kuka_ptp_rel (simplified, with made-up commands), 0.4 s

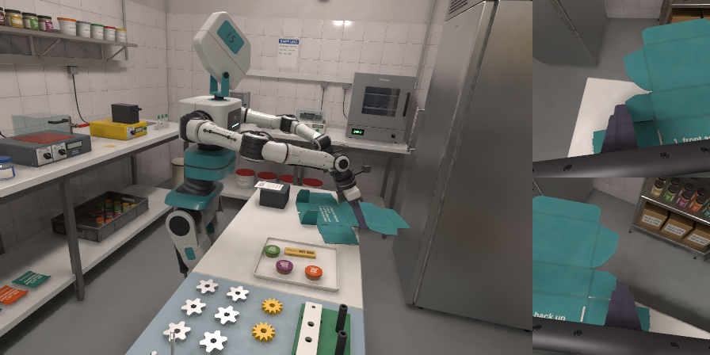R joints 89 32 -100 56 -95 54 17, 723 -268 44, 47 6 -88, 19 -98 4, 0. L joints 84 9 -91 65 -122 78 72, 655 65 44, 45 13 -88, 22 -98 -3, 0. Torso joints 384. Base. Camera 534 -1377 566, -15 93 -33, 98 19 7

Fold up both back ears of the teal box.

R: PTP_REL {A1 -1.54, A2 0.04, A3 0.46, A4 -2.13, A5 0.51, A6 -1.18, A7 -2.32}
R: GRIP(0.1)
L: PTP_REL {A1 -1.00, A2 1.97, A3 -0.53, A4 2.06, A5 -0.79, A6 -0.83, A7 0.66}
